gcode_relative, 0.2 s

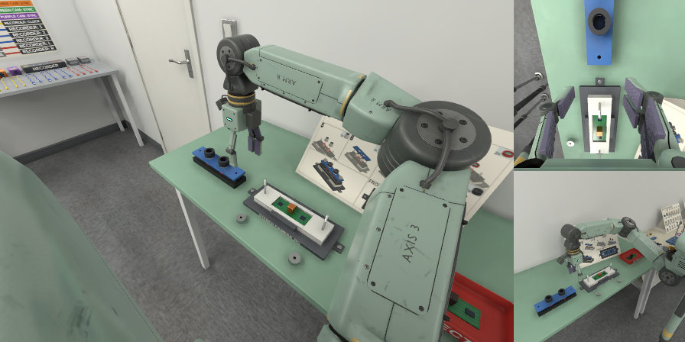R 571 384 132, 0 -1 -100, 100 -4 0, 71. Base. Camera 222 54 477, 59 49 -64, 63 -77 0

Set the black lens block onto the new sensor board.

G91 G1 X1.6 Y46.7 Z-0.2
